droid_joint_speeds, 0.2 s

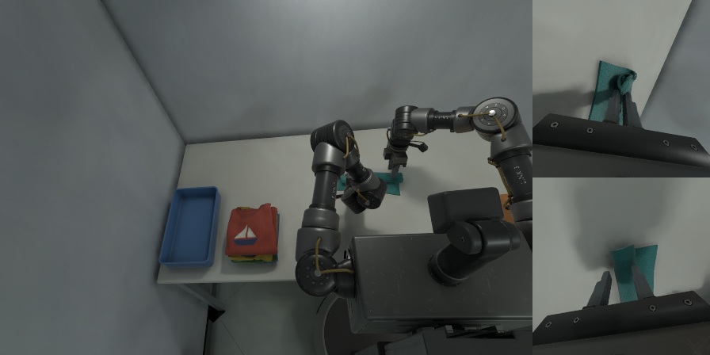R joints 106 1 -127 78 -60 34 78, 548 -80 48, -18 0 -98, -98 2 18, 36. L joints 103 -8 -137 124 -76 -56 139, 524 89 30, 77 -8 -63, 63 -2 78, 7. Torso joints 634. Base. Camera -127 278 1074, 55 13 -83, 1 -99 -14

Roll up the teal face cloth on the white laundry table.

[-0.12, -0.03, -0.05, -0.11, 0.01, 0.03, -0.06, 0.67, 0.00, -0.02, 0.00, 0.01, -0.02, 0.01, 0.04, 0.93, 0.000, 0.000, 0.000, 0.00]
